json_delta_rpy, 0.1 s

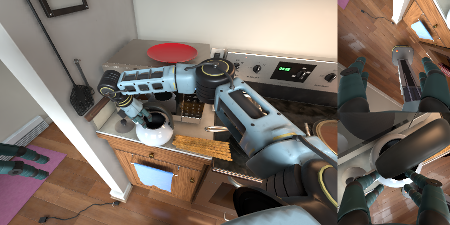R 542 -145 132, 2 -34 -94, -93 -34 10, 46, tips 19 -32 131, 19 30 131, -19 30 131, -19 -30 131. L 367 191 298, 0 0 -100, 0 -100 0, 112, tips 19 66 131, 19 -66 131, -19 -66 131, -19 66 131. Camera 125 -40 579, 62 -36 -70, -50 -87 0

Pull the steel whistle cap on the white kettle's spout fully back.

{"right": {"grip": 0.40, "thumb": {"thumb_x": 0.1, "thumb_y": 0.9, "thumb_z": 0.9}}}
